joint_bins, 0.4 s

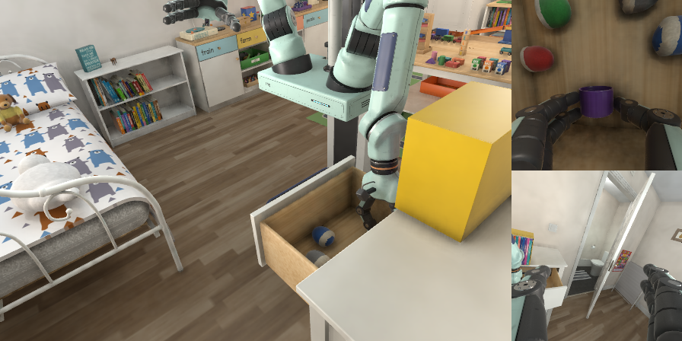R joints -36 12 -16 132 121 50 -104, 562 74 522, 61 79 -7, 77 -57 29, 152, tips 0 -92 177, 15 90 178, -15 90 178. L joints 35 34 -11 110 129 -18 -78, 450 618 40, 10 21 -97, 1 -98 -21, 52, tips 0 38 176, 15 -37 178, -15 -36 178. Torso joints 530. Camera 1003 950 681, -43 -70 -56, -80 59 -12

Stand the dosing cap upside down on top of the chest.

128 128 128 128 128 128 128 255 128 128 128 128 128 128 128 128 128 111 124 120 132 123 119 140 62 128 127 128 128 129 128 128 129 128 128
